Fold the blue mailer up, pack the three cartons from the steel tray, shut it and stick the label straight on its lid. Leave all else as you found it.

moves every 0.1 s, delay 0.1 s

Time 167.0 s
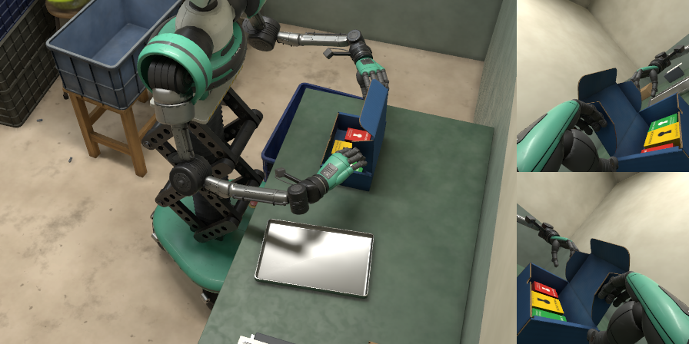C550 R554861551554567551549426546050t515514624i522579626m504579625r488580622l472582609e443863548 L576861617513567427488574566050t515485625i521421625m504420626r488420621l473418609e495864703

R491500469 L514499530
R496498473501500503500i499501499 L515498523501500503500
R506494484503501509500 L515495508503500509500
R519487493508501521500i499499500 L519487493507500521500i500501500
R530480495512501532500i500498500 L525480485511499532500
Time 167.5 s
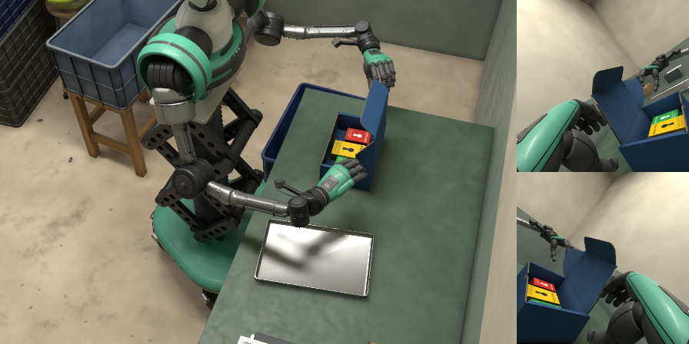C550 R553860541549570553554429544051t515514624i521581625m504579625r488580622l472582609e446859542 L581860626506569428483572568051t515485625i522419625m504420626r488420621l473418609e500861706

R536476497515501539500 L529476480514499539500
R536477498515502540500 L529477480514498541500
R528481499511502532500i500504501 L523481485511498532500
R517487500507501521500 L514487490507499521500
R507493501503501510500 L505493495504499510500
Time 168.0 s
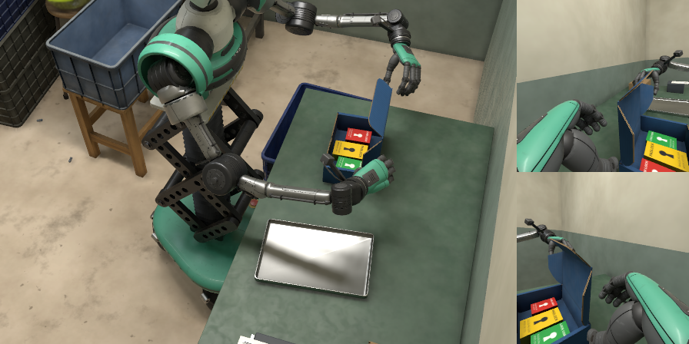C550 R567850540505573569588465531050t515514624i521579625m504579625r488580622l472582609e468843532 L593850618463572442448535578050t515485625i521421625m504420626r488420621l473418609e526847701

hold
R499499500
hold
R500500500500500500500
R500500500
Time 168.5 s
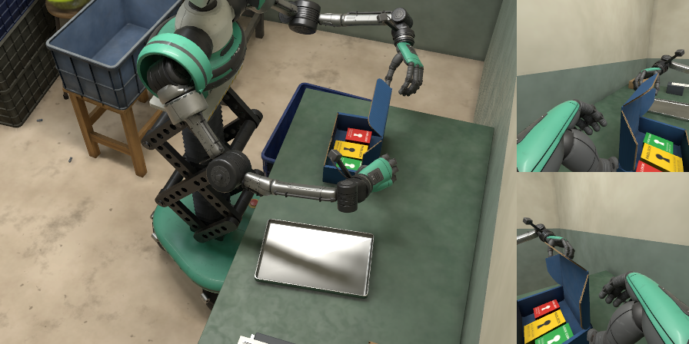C550 R568849540502572570590469530050t515514624i521580626m504579625r488580622l472582609e472840531 L593849618459572443446531578050t515485625i521421625m504420626r488420621l473418609e529845699

hold
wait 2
R506499511500498499500 L495500493499499500500
R512500521501495499500 L490500487499497500500
R516500528501494499500 L486500484499495500500
R514500527500496500500 L485500486500492500500
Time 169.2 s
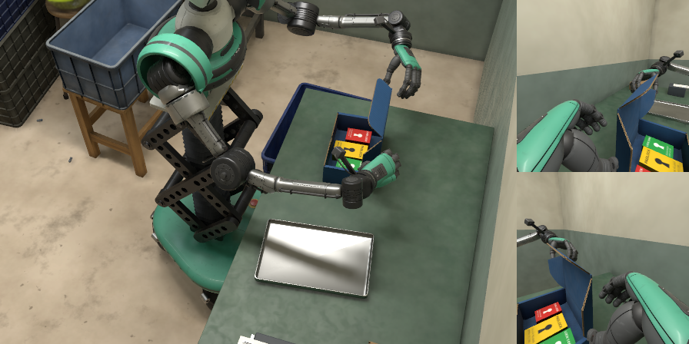C550 R571849546499571571589468533050t515514624i521580626m504579625r488580622l472582609e474839533 L591849614461571442444532576050t515485625i521421625m504420626r488420621l473418609e528846699

R506500521500504499500 L485500490499488499500
R497500514500511498500 L485500495498485498500
R490500509501514497500 L486500497497486498500
R489499509501512497500 L487500495497490499500t501500500
R493500512502506497500 L489500492498496499500
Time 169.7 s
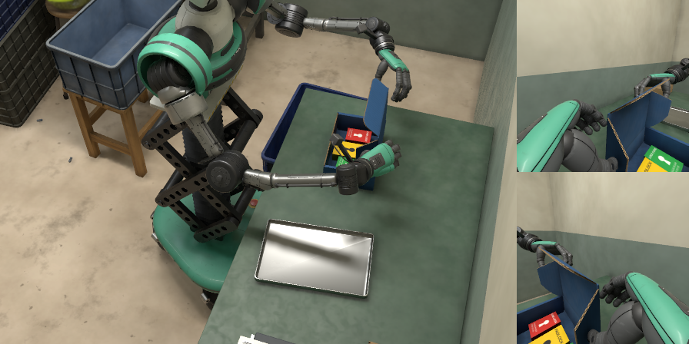C550 R572849554509571570591466523051t514514624i521580626m504579625r488580622l472582609e471845536 L585849610475570433430535562051t513486624i521421625m504420626r488420621l473418609e519852705

R497501515501500497500t502501501 L490500489498501498500
R497502515502496496500 L490501490497504497500t503500500
R494502512502494495500 L489503493496506496500t503499500
R488505509503491491500t503501500 L485506498493509493500t504499500
R483509507504489487500 L482509502490511491500
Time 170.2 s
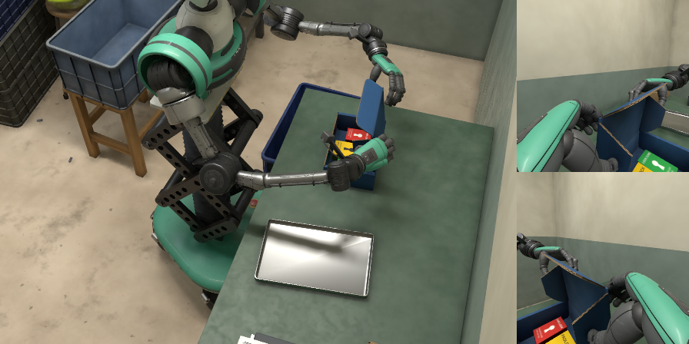C550 R569850560512568572588459524050t513514625i521580626m504579625r488580622l472582609e465851539 L580850606476568431434541563051t514486624i521421625m504420626r488420621l473418609e515855704

R482511506504488485500 L482511504489512490500
R483511506503488487500i500499500 L483511504491512490500t503499500
R486511506502488489500 L485511503493512491500
R487512506501488491500 L487512502494511493500
R489512506500487492500t503501500 L488512501496512494500
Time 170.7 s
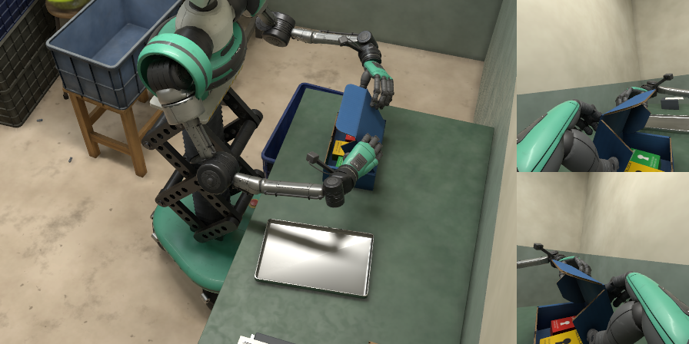C550 R561855563511561578570439537051t515514624i521581626m504579625r488580622l472582609e463854542 L571855607473562426457561567051t515486624i521420625m504420626r488420621l473418609e508859702

R490513506499486494500i501498499 L489512501498513495500
R491514506497484496500i501497499 L490513500501516495500
R491514506494483498500 L490513500503516495500i499500500
R492509505490485500500i500497500 L492508500507514495500t502497500
R493504503487488503500t501503500 L494502502511511495500
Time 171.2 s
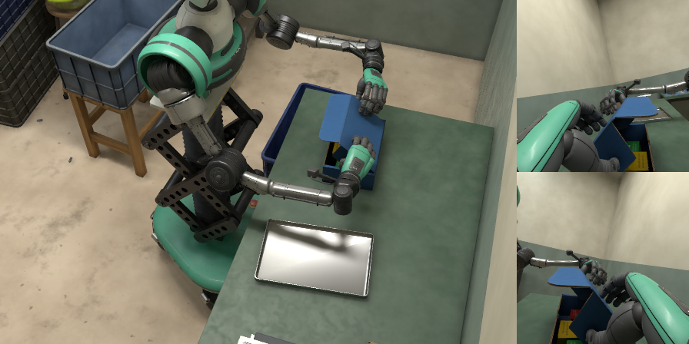C550 R556861565497564577553436556052t516513625i521580624m504579625r488580622l472582609e469851542 L566862607461565434480564575052t516487624i521420625m504420626r488420621l473418609e511859699

R494500501484491504500i500498501 L496498503515508495500t501496500
R496499499484494505500t499504500 L497497503516506496500
R497499499488496503500 L499498502511503497500t500495500
Rt498500500i501496500 Lt499498500
L499500501501500500500t498501500
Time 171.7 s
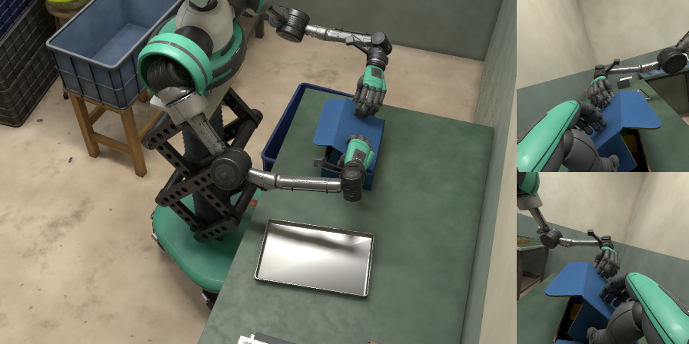C550 R554862564486579560548453574049t516516625i521581626m504579625r488580622l472582609e473846539 L564862609459579454493547588048t517484624i521420625m504420626r488420621l473418609e520853700

Rt499498500
Ri501495500 Lt499502500
L500499500
hold
Ri500495500
R499499498t500497500i500498500m500503500r500503500l500503500
R496493493t500491500i500505500m500509500r500508500l500508500
R492486488500501501500t500486500i500513500m500514500r500514500l501510499
